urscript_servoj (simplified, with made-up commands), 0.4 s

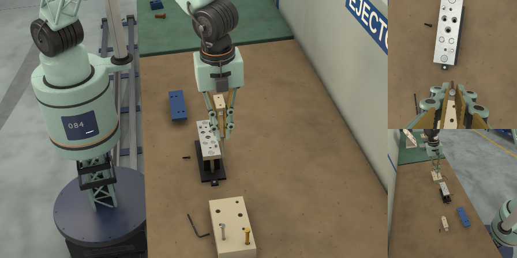R joints -34 31 102 -1 46 43, 656 422 1084, 3 0 -100, 14 99 1, 11. Torso joints 145. Base. Camera 1678 143 1944, -77 15 -62, 25 97 -7
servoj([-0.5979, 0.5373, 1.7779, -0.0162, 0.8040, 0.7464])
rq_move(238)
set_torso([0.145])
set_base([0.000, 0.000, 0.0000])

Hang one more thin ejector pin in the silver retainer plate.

servoj([-0.6830, 0.4506, 1.9506, -0.0039, 0.7380, 0.8230])
rq_move(245)
set_base([0.000, 0.000, -0.0001])
